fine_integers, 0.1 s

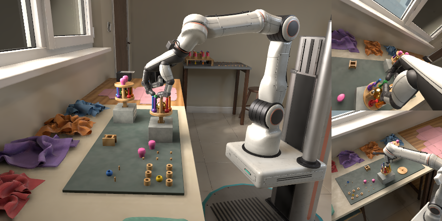R 554 -4 162, 6 3 -100, 62 -78 2, 2, tips 24 49 154, 26 81 157, 9 63 91, -14 60 81, -31 58 74. Base. Camera 745 937 410, -23 -93 -30, -97 23 1
55408,-436,16150,-29583,-10394,-993,215,2426,4896,15445,2564,8139,15658,931,6343,9141,-1391,6041,8137,-3086,5847,7393,0,0,0

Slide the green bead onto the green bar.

55410,-439,16183,-29591,-10397,-995,0,2476,4996,15395,2564,7989,15608,932,6258,9202,-1410,5992,8151,-3040,5847,7389,25,0,0
